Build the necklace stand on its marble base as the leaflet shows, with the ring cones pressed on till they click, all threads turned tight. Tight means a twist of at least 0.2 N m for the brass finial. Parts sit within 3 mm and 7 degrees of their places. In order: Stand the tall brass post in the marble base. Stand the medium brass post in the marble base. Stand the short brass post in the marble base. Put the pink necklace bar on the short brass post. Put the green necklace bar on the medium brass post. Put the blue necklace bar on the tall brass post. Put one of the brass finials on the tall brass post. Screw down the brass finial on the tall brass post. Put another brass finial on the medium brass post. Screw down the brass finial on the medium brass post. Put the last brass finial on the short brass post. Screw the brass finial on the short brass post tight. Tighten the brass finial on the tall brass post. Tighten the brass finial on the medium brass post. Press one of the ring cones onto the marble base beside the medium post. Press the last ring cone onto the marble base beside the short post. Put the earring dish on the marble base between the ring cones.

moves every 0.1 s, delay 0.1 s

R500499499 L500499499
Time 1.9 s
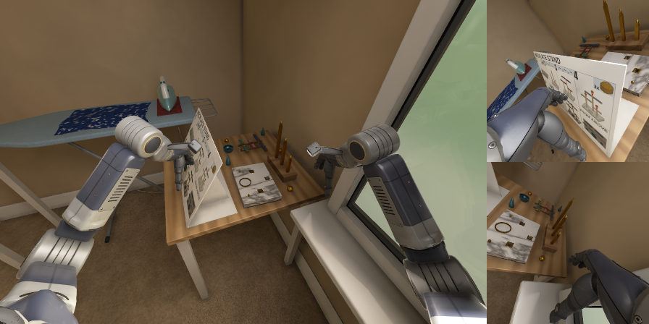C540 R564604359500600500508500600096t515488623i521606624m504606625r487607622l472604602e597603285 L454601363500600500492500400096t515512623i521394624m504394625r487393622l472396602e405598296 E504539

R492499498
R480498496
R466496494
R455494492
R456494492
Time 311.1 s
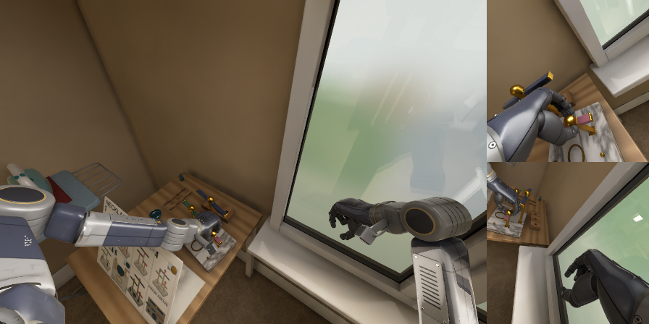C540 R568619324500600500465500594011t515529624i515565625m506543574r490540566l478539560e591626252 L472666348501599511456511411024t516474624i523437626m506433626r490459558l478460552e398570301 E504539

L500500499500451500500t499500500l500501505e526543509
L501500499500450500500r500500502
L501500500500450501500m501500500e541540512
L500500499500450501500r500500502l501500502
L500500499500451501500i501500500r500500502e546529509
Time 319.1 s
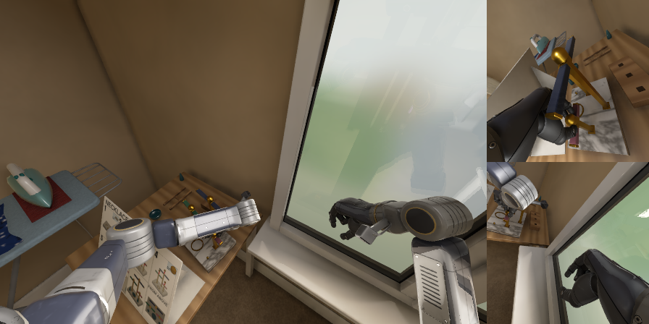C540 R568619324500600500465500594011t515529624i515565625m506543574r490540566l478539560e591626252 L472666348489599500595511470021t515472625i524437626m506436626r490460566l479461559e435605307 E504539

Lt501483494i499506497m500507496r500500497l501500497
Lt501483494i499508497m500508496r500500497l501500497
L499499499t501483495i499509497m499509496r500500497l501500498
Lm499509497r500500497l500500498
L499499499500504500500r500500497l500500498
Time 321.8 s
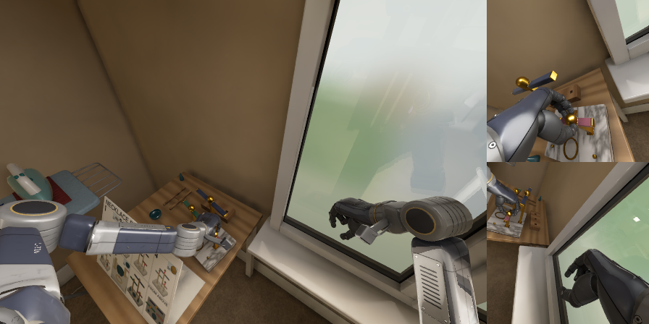C540 R568619324500600500465500594011t515529624i515565625m506543574r490540566l478539560e591626252 L473666348500599511469510406018t516470624i524437625m506437625r490457556l478458551e398577300 E504539

hold
L500499499500502500500
hold
hold
hold
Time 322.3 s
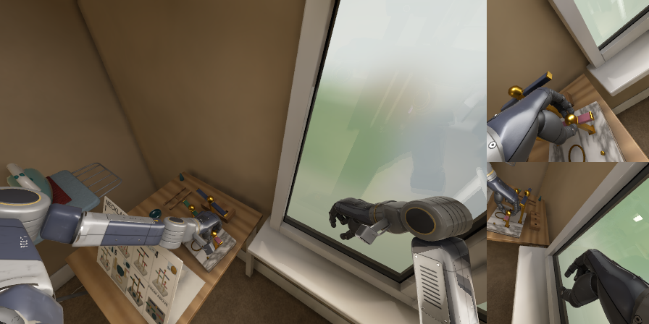C540 R568619324500600500465500594011t515529624i515565625m506543574r490540566l478539560e591626252 L472666348502599510446510416018t516470624i524437625m506437625r490457556l478458551e397570300 E504539

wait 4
Lt499491498i499505499m500504499
Lt500500499i500501500m500501500
L500500499501501500500t500501500i500498500m500499500
L500500499501498500500t500502500i500497500m500497500e501501501
L500500499500480500500t500503500i500496500m500496500e504516501
L502499499500461500500e511536502
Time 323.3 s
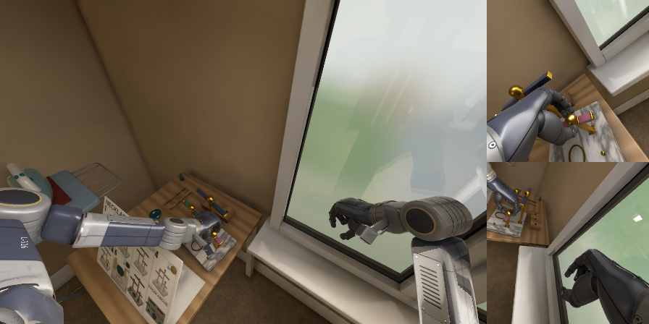C540 R568619324500600500465500594011t515529624i515565625m506543574r490540566l478539560e591626252 L472666348502599511450511414023t516473624i524434625m506435626r490457556l478458551e397571300 E504539

L502499498500452500500m500497500r500500501l500500501e521546505
L501499499500450500500t500501500r500501504l500502503e531545509
L501500500500450500500t499500500r500501503l500501503
L501501499500451501500i500499500r500503504l501502505e545538511
L500501498499451501500m501500500r500502504l501500503
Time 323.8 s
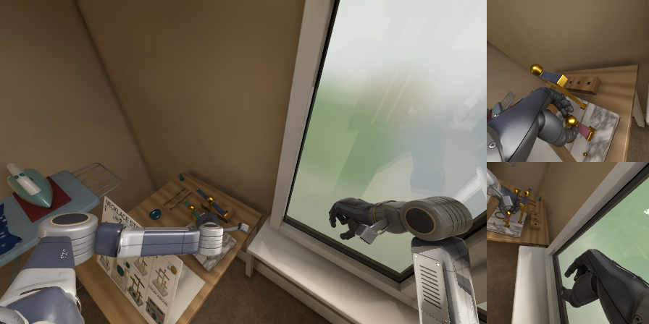C540 R568619324500600500465500594011t515529624i515565625m506543574r490540566l478539560e591626252 L472666349494599509535511407028t515475624i524432625m506431626r490458559l478459554e409592303 E504539

L500500499500451501500l500500503e548525508
L500500499500451501500r500500502l500500502
L500500499500454500500t500496500i500504500m500505500r500500504l501501503e542512506
L500500498499472500500i500505500m500506500
L500499499500491500500t500496500i500505500m500506500
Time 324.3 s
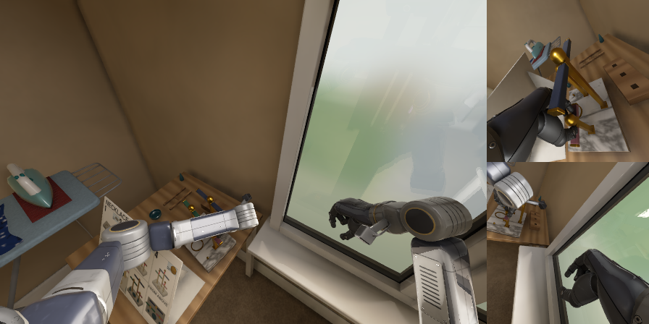C540 R568619324500600500465500594011t515529624i515565625m506543574r490540566l478539560e591626252 L472666348489599500594510467024t515473624i524433625m507434626r490460565l479461559e433605306 E504539

Lt500501500i500505500m500501499
Li499506500
Lt500496499i499501499m500503499
Lt501488498i499502499m500506499r500499498l500500499
L499500499500502500500t501489498r500500497l500500497
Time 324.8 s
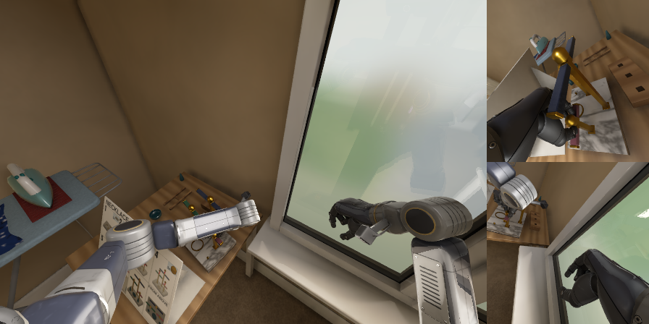C540 R568619324500600500465500594011t515529624i515565625m506543574r490540566l478539560e591626252 L472666348489599500595510469022t515474624i524438626m507436625r490460566l479461559e435605307 E504539

L499500500500513500500t501490498i499504499m499506498r500500497
L500499500500525500500t501489497i499506498m499507497r500500497l501500497
L500499499500530500500t501488497r500500497e475492498
L499499498500529500500t499488497r500500497l501499498
L499499499500518500500r500500497l500500498
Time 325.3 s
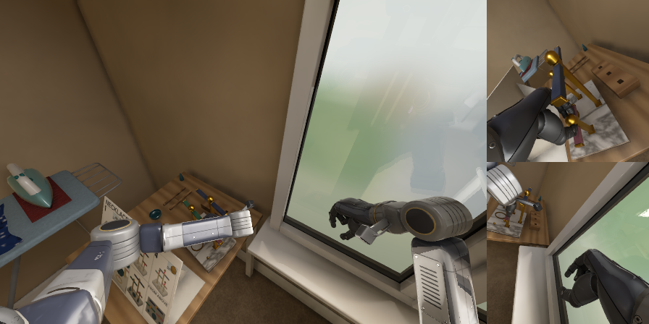C540 R568619324500600500465500594011t515529624i515565625m506543574r490540566l478539560e591626252 L472666348489599504578511438019t517471624i523437625m506438625r490460561l479461555e428604306 E504539

L500499499500507500500l500500498
Lt498488497r500499497l500500498
Lt498487496i499507498m500506498l500499498
L500499499501502500500t498484495i499508498m500508497
L499499499501513500500t498483495r499499499l500499499
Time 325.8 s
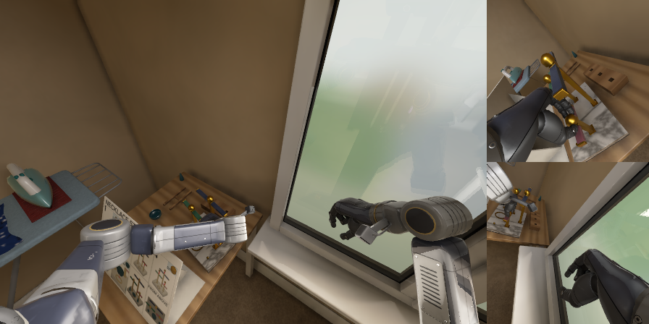C540 R568619324500600500465500594011t515529624i515565625m506543574r490540566l478539560e591626252 L472666348490599505570511429019t516471624i523437625m506438625r491459557l479460552e423602305 E504539

L499499498500524500500t498484495l500499499e476486497
L499499498500530499500t498487496i499507498m500507497r500499499
L499499498500529499500t497489497i499506498m500506498r500498499e472480495
L500499498500518500500t497487496m500507497
L500499498500507500500t497486496i499507498
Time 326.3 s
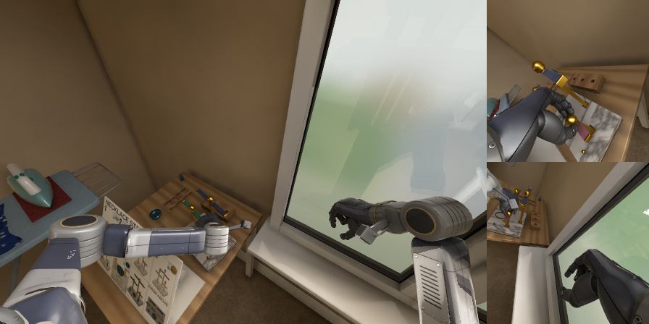C540 R568619324500600500465500594011t515529624i515565625m506543574r490540566l478539560e592626252 L472666348493599509533511406018t516471624i523437626m506438625r490457556l478458551e412595303 E504539

L501499499t497484495i499509497m500508497
hold
hold
L499499498500513500500
L499499498500526500500e478478495
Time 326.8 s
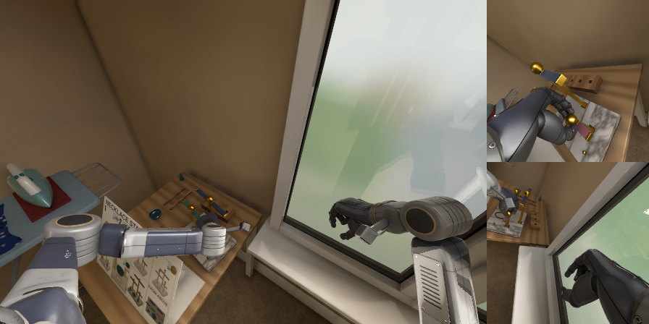C540 R568619324500600500465500594011t515529624i515565625m506543574r490540566l478539560e591626252 L472666348494599509528511405018t516471624i524437625m506438625r490457556l478458551e410594303 E504539

L498499498500531500500
L499499498500530500500
L500499498500519499500e487482496
Lt494485495
hold
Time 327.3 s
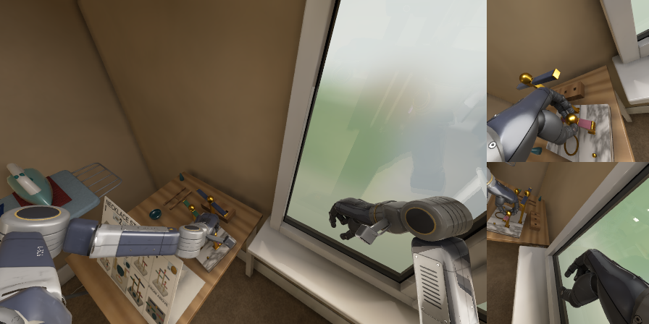C540 R568619324500600500465500594011t515529624i515565625m506543574r490540566l478539560e592626252 L472666348498599511485511402017t518470624i524437625m506439625r490457556l478458551e400583300 E504539

hold
L500499498500522500500e485494487
L500499499500542500500e477485481
L499498499500533500500e485485489
L500498499500514499500t492485495
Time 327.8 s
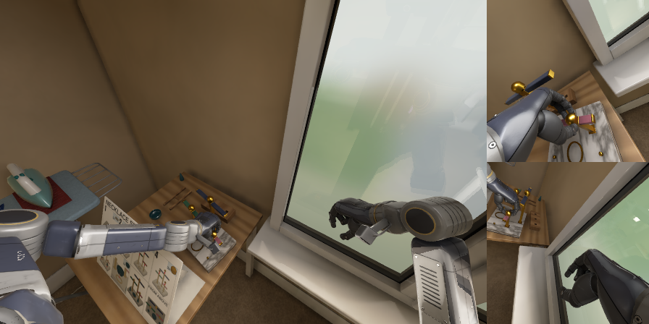C540 R568619324500600500465500594011t515529624i515565625m506543574r490540566l478539560e591626252 L471666348501599511451510413017t517470624i524436626m506440625r490457556l478458551e395580295 E504539

L502498499
Lt498485496i499512497
Lt502489497i499509497m500503499
Lt502496499i499503499m500501500
Lt502501500i499499500m500498500
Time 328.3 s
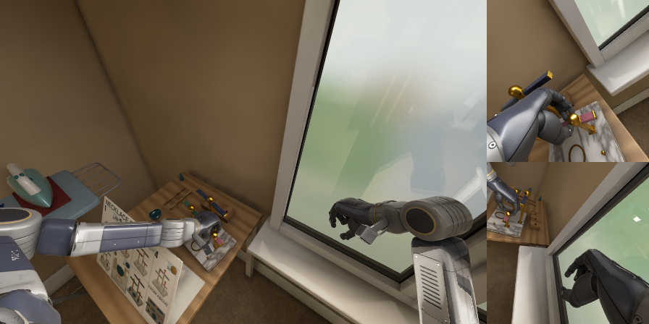C540 R568619324500600500465500594011t515529624i515565625m506543574r490540566l478539560e591626252 L472666348503599510446510416013t508468623i525437625m506443624r490457556l478458551e393578294 E504539

Lt502503500i499497500m500497500
L501499499501498500500t501503500i500496500m500496500
L501499498500483500500t501504500i500496500m500495500
L501500498500464500500e512547491
L501500499500454501500
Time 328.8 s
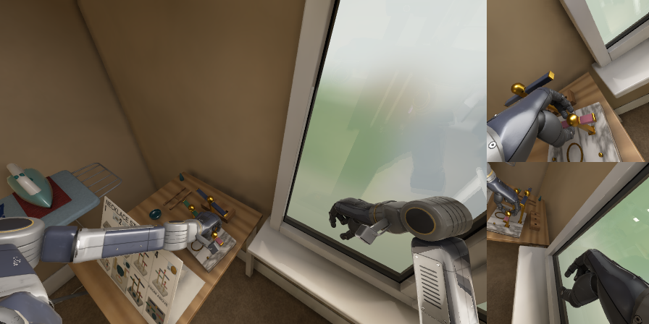C540 R568619324500600500465500594011t515529624i515565625m506543574r490540566l478539560e591626252 L472666348501599511461510408023t509473623i524432626m506438624r490457556l478458551e393582293 E504539

L501499500500451501500t502501501m500496501r500501502l500501501e537552503
L501500500500450501500t503501501m500496501
L500500500500450501500t504500501r500502506l501502505e551537512
L500501499500451501500m500498501r500501504l500500504
L500500498500451501500t502500500l500501503e553520514
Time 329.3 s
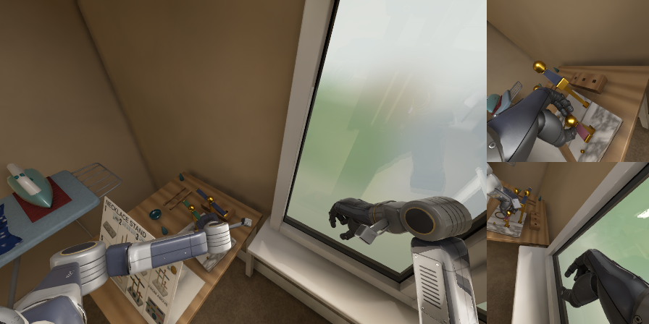C540 R568619324500600500465500594011t515529624i515565625m506543574r490540566l478539560e591626252 L472666349493599508540510409028t512475624i524431626m506433625r490459559l478460553e413608294 E504539

L499501498500450501500r500500502l500500502
L499500499500452501500t501497500i500504500m500503500r500501505l501501504e548505514
L500500498500468501500t501495500i500506500m500505500
L500499499500488500500i500506500m500505500
Lt500495500i500506500m500505500
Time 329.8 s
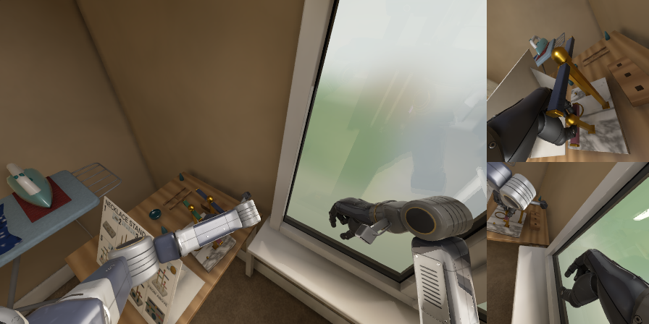C540 R568619324500600500465500594011t515529624i515565625m506543574r490540566l478539560e591626252 L472666348488599500595511469022t515472624i524435626m506435626r490460566l479461559e436614300 E504539

Lt501497499i499502499m500501499
Lt501490497i499505498m500503498r500500498l500500499
Lt502484495i499507497m500506497r500500497l501500497
Lt502482495i499509497m500508497r500500497
Lr500500497l501499497
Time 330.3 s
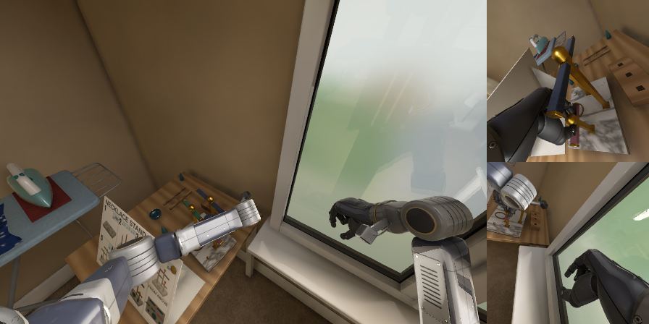C540 R568619324500600500465500594011t515529624i515565625m506543574r490540566l478539560e591626252 L472666348489599500595510469019t515470624i524437625m506437625r490460564l479461558e437614300 E504539

Lr500500497
Li498509497r500500497l500500498e500495504
Lr500500497l500500498e497485512
Le495477519
Lr500499497l500499498e496473521
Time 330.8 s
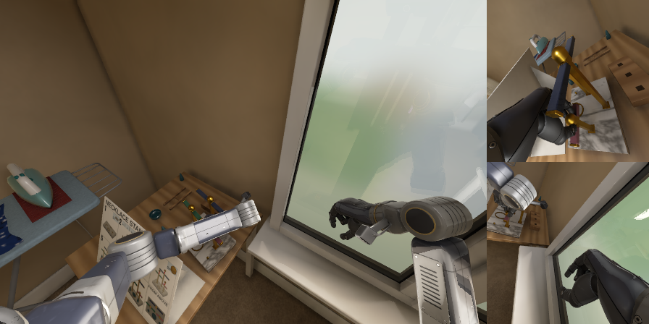C540 R568619324500600500465500594011t515529624i515565625m506543574r490540566l478539560e591626252 L472666348489599500594511469018t515470624i524437625m506437625r490460560l479460554e436611302 E504539

Le498471520
Le501470519
L500499499r499499499l500499499e503469519
Le506468518
Le509467516
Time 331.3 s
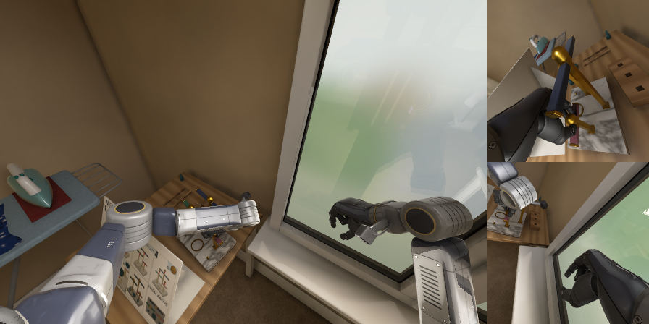C540 R568619324500600500465500594011t515529624i515565625m506543574r490540566l478539560e591626252 L472666348489599500595511469018t515470624i524437625m506437625r490459557l478459552e435595313 E504539

Lr500499499l500499499e511468514
hold
hold
hold
L499499499500513500500e494492501
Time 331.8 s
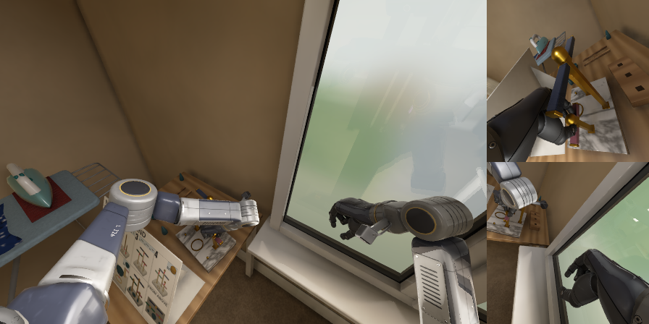C540 R568619324500600500465500594011t515529624i515565625m506543574r490540566l478539560e591626252 L472666348489599500595510469018t515470624i524437625m506437625r490458556l478458551e438584318 E504539

L499499499500526500500
L499499499500531500500e484484501
L499499498500529500500t499489496i499507498m500505498r500499500
L499499499500518500500t496487496i499508498
L500499500501507500500t495485495i499510497m500505498
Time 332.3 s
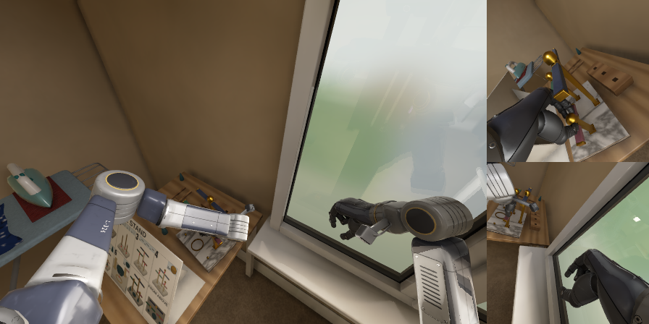C540 R568619324500600500465500594011t515529624i515565625m506543574r490540566l478539560e591626252 L472666348490599504572510432018t519470624i524436626m506438625r490457556l478458551e432578319 E504539

Lt494484495i498511497m500506498
L500499499500500500500t496484495
L500499499500498500500m500505498
L499499499500491500500t496484495
L499499498500484500500t497488497i499508498m500504499e511507501
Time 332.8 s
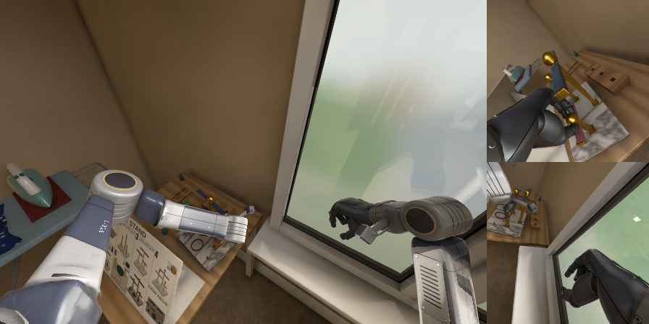C540 R568619324500600500465500594011t515529624i515565625m506543574r490540566l478539560e591626252 L472666348490599505572511432018t517470624i524436626m506438625r490457556l478458551e431577318 E504539

L500499499500487500500t500496499i500503499m500502499
L501499500t502501500i500499500m500500499
L500499500500499500500t503502500i500497500m500499500
Lt502502500i499496500m500497500
Lt501503500i499496500m500496500
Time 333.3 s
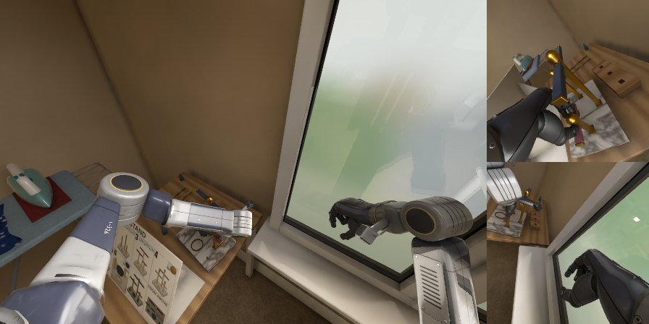C540 R568619324500600500465500594011t515529624i515565625m506543574r490540566l478539560e591626252 L472666348489599503582511443022t517473624i524434626m506436625r490457556l478458551e434579318 E504539

Lt500502500i500497500
Lt499501500m500497500r500500503l500500503
Lt498501500r500501504l500501504
Li500501500r500502507l501503506
Ll500502503
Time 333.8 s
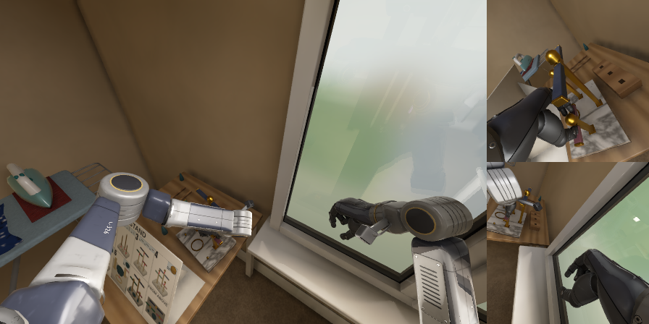C540 R568619324500600500465500594011t515529624i515565625m506543574r490540566l478539560e591626252 L472666348489599503582511443029t516475624i524430626m506432625r490458560l478459554e434579318 E504539

Lr500500503l500500502
Lr500500502l500500502
Lr500500502
L499500499
Lr500501501l501500501
Lr500501501
hold
Ll500501501
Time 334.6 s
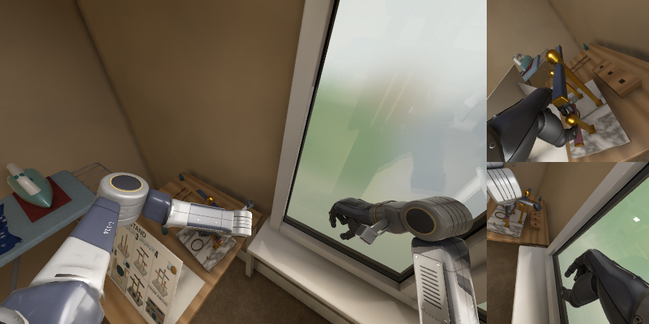C540 R568619324500600500465500594011t515529624i515565625m506543574r490540566l478539560e591626252 L472666348489599503582511443029t515475624i524431626m506431625r490460566l479460559e434579318 E504539

L500495499
L500487499
L499478499
L499471499e494483502
L499471499e495482502
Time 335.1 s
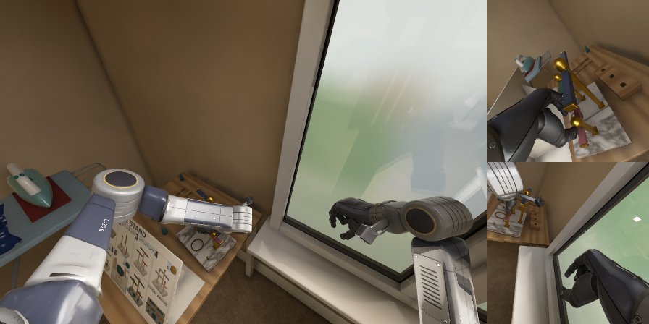C540 R568619324500600500465500594011t515529624i515565625m506543574r490540566l478539560e591626252 L472659348489599503582511443029t515475624i524431626m506431625r490460566l478461560e432577319 E504539

L500476499
L500484499
hold
hold
hold
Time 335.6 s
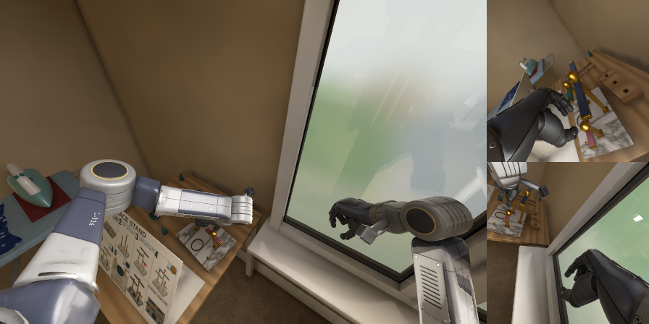C540 R568619324500600500465500594011t515529624i515565625m506543574r490540566l478539560e591626252 L472650348489599503582511443029t515475624i524431626m506431625r490460566l478461560e430571319 E504539

Lt500501500i500498500
Lt500509502i499489502m500507496
L499499499t499522502i496476502m499521478
Lt500529499i493470498m500523462
Lt500527497i494477496m502513462
Li495488496m501502476
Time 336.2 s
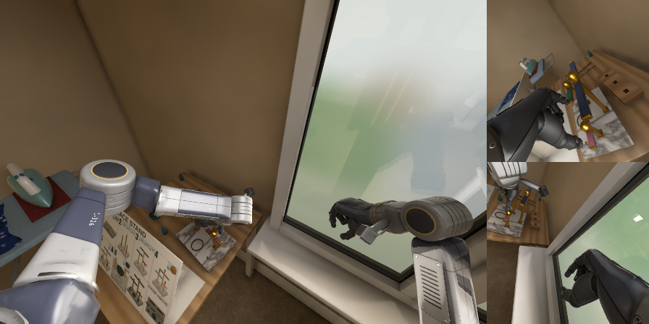C540 R568619324500600500465500594011t515529624i515565625m506543574r490540566l478539560e591626252 L472650348489599503582511443051t515496626i520406628m505453601r490460566l478461560e430571319 E504539

Lm500502491
Li499497499m500501494
hold
hold
hold
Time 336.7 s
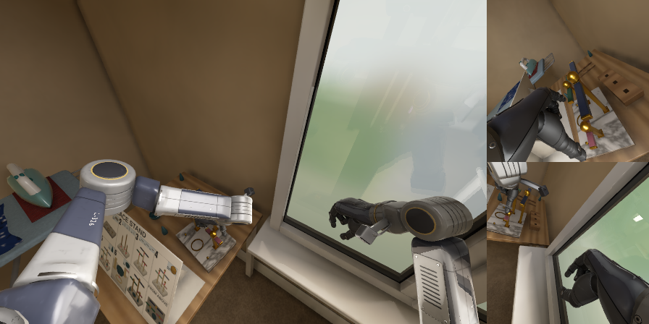C540 R568619324500600500465500594011t515529624i515565625m506543574r490540566l478539560e591626252 L472650348489599503582511443072t515512623i515395624m506456574r490460566l478461560e430571319 E504539

R489506503498500506500t500493500i500506500 L499500499500496499500t500487501i500508501
R478513507496501511500 L499501499499492498500t500483501i500512501
R470517510495501515500 L499502500499489497500t500486501i500512501
R466519512494502516500 L498502500499487496500t500488500i500513500
R465520513494502517500 L498502500499485495500t500486500i500513500e500506499
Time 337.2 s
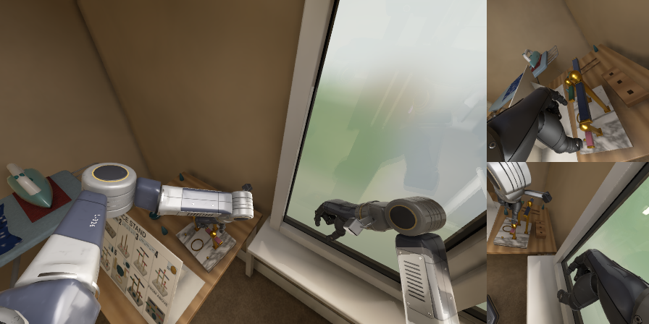C540 R558625327482598494466500594020t515522624i515571625m506543574r490540566l478539560e587628252 L472651348492600501589507454048t515496624i515408625m506456574r490460566l478461560e430573319 E504539

R465521512494502518500 L498502500499484495500t500487500i500512500
R465522512495502519500 L498502499500484495500t500489500i500512500
R465522512495502518500 L498503499500484495500t500498500i500504500l500500499
R464522512495502518500 L497504500500484495500i500502500
R464522512495502518500 L498505500500486496500t500501500i500501500l501500500e500505499
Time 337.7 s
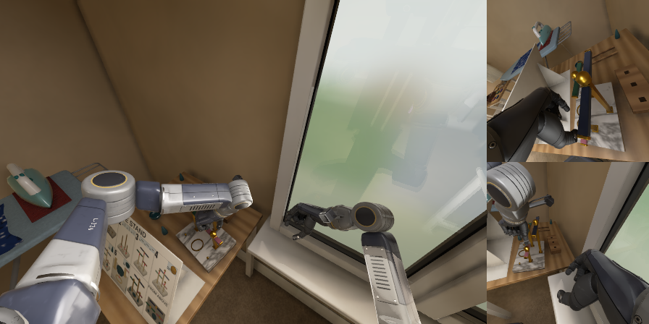C540 R537636334451586484469500595020t515522624i515571625m506543574r490540566l478539560e577632251 L471653348502600499598498483026t515481625i515425625m506456574r490460566l478461559e429577318 E504539

R465522512495502518500 L499506499500490497500t500494499i500508499m500500499r500500499l501500499
R465522512495502518500 L500507499501494498500t500497500i500503500m500500501r500499500l501500500
R465522512495502519500 L500505499500497499500t500495499i500504499m500500501r500500499
R464523511495502519500 L500502499500498499500t501490498i501510498m500500498r500500498l500499498
R464523511495502518500e497499508 Lt500501500i500499500m500500501r500500501l500500501
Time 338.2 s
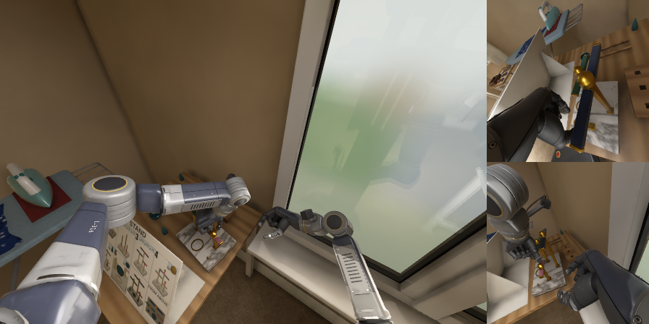C540 R517648341424561478472500596020t515522624i515571625m506543574r490540566l478539560e571634251 L471656349506600499600494497018t515477624i515430625m506457574r490460566l479461559e429580317 E504539

R464523512496503518500e498498512 Lm500500501r500500501l500500501
R464522513496503518500 Lt499505501
R464523512496502519500
R464523512496502519500
R465521511496503517500
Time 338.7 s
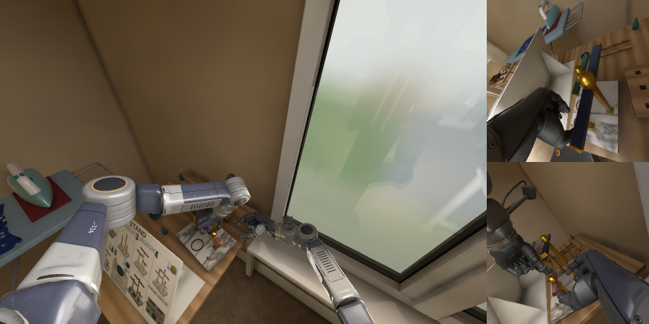C540 R496660348407529476475500597020t515522624i515571625m506543574r490540566l478539560e568633259 L471656348507600500600493497021t515478624i515428625m506457574r490460566l479461559e429580317 E504539

R470515507498502512500
R477508503499502508500
R486503500500501504500
R494501499
R498499499
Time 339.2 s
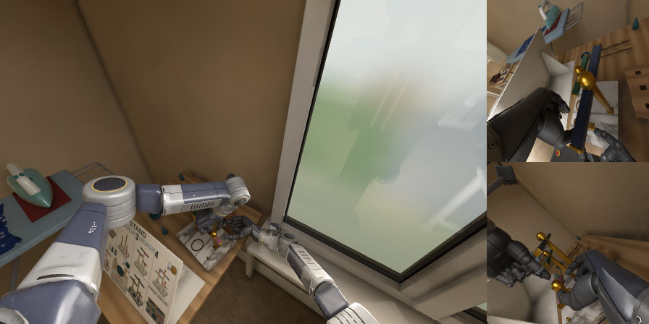C540 R484666351403512478478500597020t515522624i515571625m506543574r490540566l478539560e560631269 L471656348507600500600493497021t515478624i515428625m506457574r490460566l479461559e429580317 E504539

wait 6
R501499499
hold
R501499499
hold
hold
R490500496 L501510499
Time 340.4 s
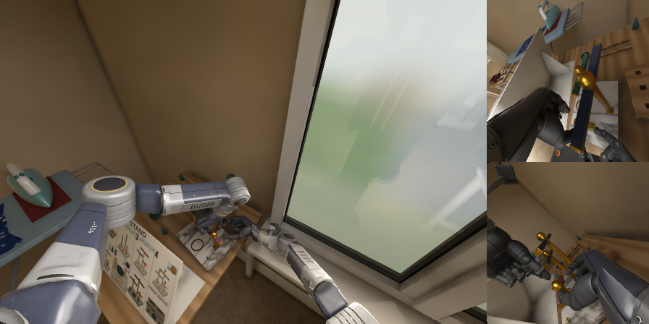C540 R484666351403513478478500597020t515522624i515571625m506543574r490540566l478539560e560630269 L471656348507600500600493497021t515478624i515428625m506457574r490460566l479461559e429580317 E504539

R479502494t500501500 L501520499i499499500
R476503493t500505499i500496499m500500499r500500499l501500499 L502523499t500494499i500504499m500500499r500500499
R479502494t500501500i500501500m500501500r500499500l501500500 L501520499t500499500i500501500m500500499r499500500
R488501496t500505499i500496499m500500499r500500499l500500499 L501512499t501493499i501506499r500500499l500500499
Rt501509498i501491498m500500497r500500497l500500497 Lt500499501i500500501m500500501r500500501l500500501
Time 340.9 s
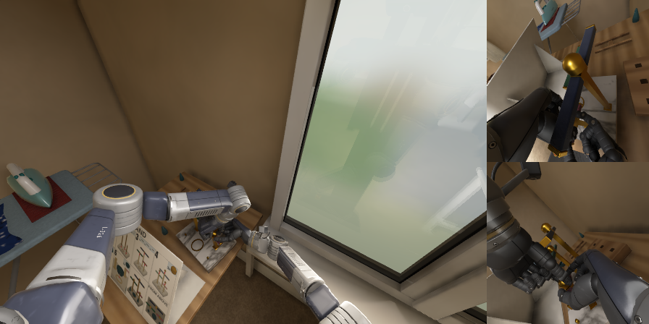C540 R474667348403513477477500597018t515524624i516570625m506544574r490540566l479539559e556631269 L472666348507600499600493497017t515475624i515430625m506457574r490460566l479461559e432585316 E504539

Rt501512497i501487497 Lt500498501i499502501m500500501l500500501
R501499499t499495501i499505501m500500502r500500502l500500501 Lt500498501i499502501
Rt499493502i499507502m500500502r500500502l500500502 Lt500495500i500505500
Rt499492502i499507502m500500502r500500502 Lt500495500i500506500
Rt500497501i500502501r500500501l501500501 Lt500497499i500504499r500500499l500500499
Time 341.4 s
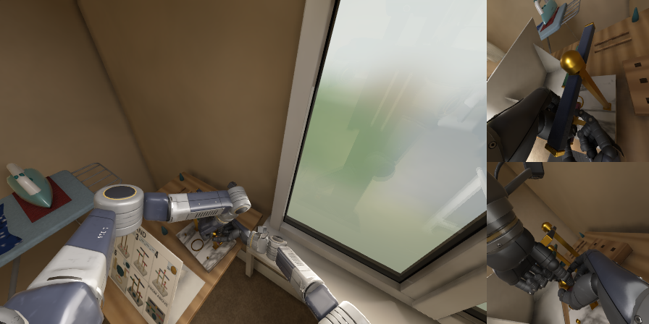C540 R474667348403513478478500597019t515523624i515571626m506543574r490540565l478539559e556631269 L472666349507600500600493497011t515471625i515433626m506457574r490460567l479461560e432586316 E504539

Ri500499500 Lt501484495i502517495m500500498r500500498l500500498
Rt500501499 Lt503470488i505529488m500500497r500500497l501500497
Lt504463483i507535483m500500497r500500497
Rt500501500 Lm500500497r500500497l501499497
Li504535482m500500497r500500497
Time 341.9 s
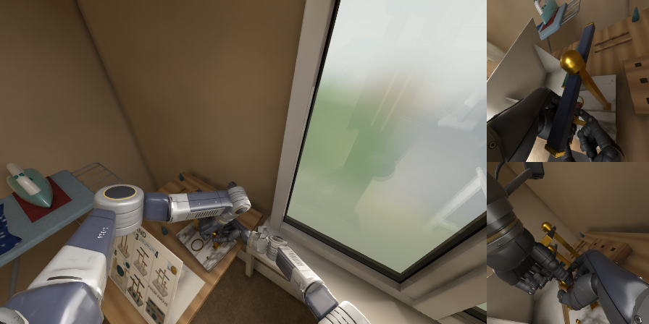C540 R474667348403513478478500597020t515522624i515572626m506543574r490540566l479539559e556631269 L472666348507600500600493497007t515469624i517436625m506457571r490460563l479461557e432586316 E504539

Lt505464483m500500497r500500497l500500498
Lt506464483m500500497r500500497l500500498
hold
Lm500500497r500499497l500499498
L501498499
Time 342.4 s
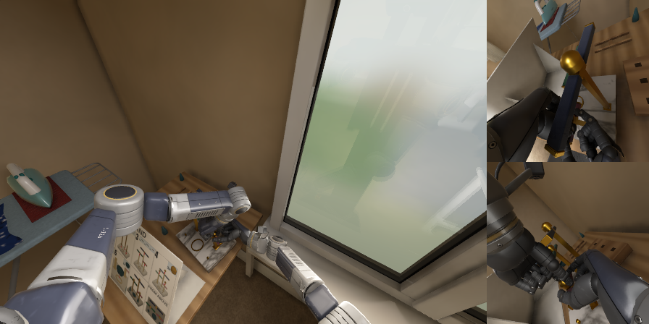C540 R474667348403513478478500597019t515523625i515572626m506543574r490540566l479539559e556631269 L472666348507600500600493497007t515469624i516436625m506456567r490460559l479460554e432586316 E504539

Lm500500497l500499498
Lm500499498r499499499
hold
hold
L501499498m500499499r500499499l500499499
L502499498
